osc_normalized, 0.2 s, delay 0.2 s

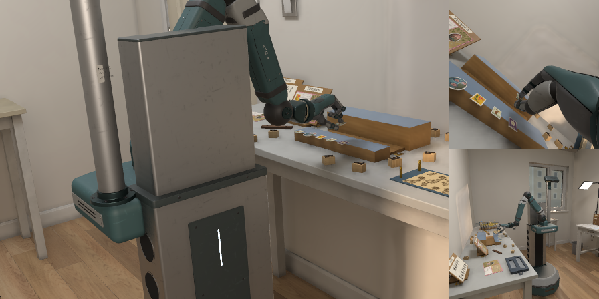R 75 -563 887, 0 -67 -74, 0 -74 67, 2, tips 15 34 124, 16 58 125, 7 44 72. Base. Camera -1045 524 1283, 81 -51 -28, -55 -83 -8

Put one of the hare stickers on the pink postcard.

[0.000, 0.000, 0.000, 0.000, 0.000, 0.000, 0.95, 0.000, 0.000, 0.000, 0.000, 0.000, 0.000, 0.000, 0.000, 0.000, 0.376, 0.000, -0.001]
